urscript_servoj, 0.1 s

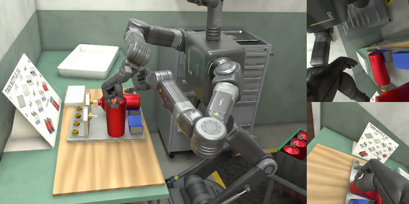R joints 111 -17 -92 69 76 -98 105, 457 177 213, -8 4 -100, 92 -37 -9, 0, tips 15 40 124, 16 54 125, 6 44 71, -10 41 63, -21 40 56. L joints 70 58 -65 140 84 -35 -74, 356 23 216, 71 -54 -45, 62 78 4, 96, tips 15 12 123, 21 -105 124, 4 -107 126, -12 -107 122, -28 -104 102. Torso joints 250. Base. Camera 554 1194 762, -21 -86 -46, -98 21 5
servoj([1.9352, -0.2921, -1.5986, 1.2091, 1.3334, -1.7161, 1.8410]) # right
rq_move(255) # right
set_thumb([0.015, 0.040, 0.124]) # right
set_index([0.016, 0.054, 0.125]) # right
set_middle([0.006, 0.044, 0.071]) # right
set_ring([-0.010, 0.041, 0.063]) # right
set_little([-0.021, 0.040, 0.056]) # right
servoj([1.2253, 1.0079, -1.1278, 2.4428, 1.4621, -0.6085, -1.2847]) # left
rq_move(0) # left
set_thumb([0.015, 0.012, 0.123]) # left
set_index([0.021, -0.105, 0.124]) # left
set_middle([0.004, -0.107, 0.126]) # left
set_ring([-0.012, -0.107, 0.122]) # left
set_little([-0.028, -0.104, 0.102]) # left
set_torso([0.250])
set_base([0.000, 0.000, 0.0000])

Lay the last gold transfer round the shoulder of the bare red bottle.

rq_move(254) # right
set_thumb([0.015, 0.041, 0.124]) # right
set_ring([-0.010, 0.041, 0.062]) # right
servoj([1.1777, 1.1027, -1.0787, 2.3949, 1.8513, -0.6234, -1.7101]) # left
set_index([0.021, -0.106, 0.124]) # left
set_middle([0.004, -0.106, 0.125]) # left
set_ring([-0.012, -0.106, 0.122]) # left
set_little([-0.028, -0.104, 0.103]) # left
set_base([0.000, 0.000, 0.0001])
